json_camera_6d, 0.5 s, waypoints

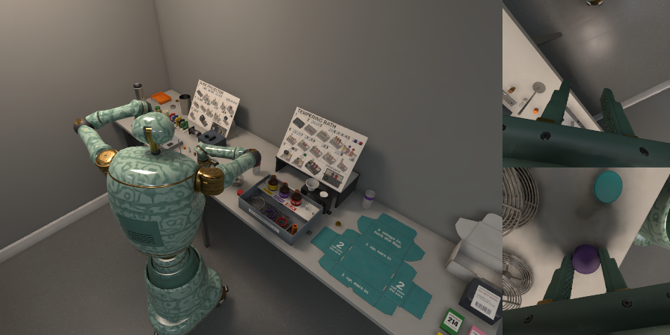R -263 64 1746, 0 76 65, -21 63 -74, 34. L -569 -141 1649, -1 76 66, -100 0 -2, 41. Base. Camera 2008, 0 -76 -65
{"right": {"position": [-0.263, 0.064, 1.746], "rotation": [0.978, 0.136, -0.155, -0.206, 0.635, -0.745], "gripper": 0.034}, "left": {"position": [-0.569, -0.141, 1.649], "rotation": [0.017, 0.656, -0.755, -1.000, 0.003, -0.021], "gripper": 0.041}, "base": [0.000, 0.000, 0.000]}

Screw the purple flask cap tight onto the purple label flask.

{"right": {"position": [-0.233, 0.013, 1.727], "rotation": [0.995, 0.064, -0.070, -0.095, 0.646, -0.757], "gripper": 0.030}, "left": {"position": [-0.569, -0.141, 1.649], "rotation": [0.017, 0.656, -0.755, -1.000, 0.003, -0.021], "gripper": 0.041}, "base": [0.000, 0.000, 0.000]}
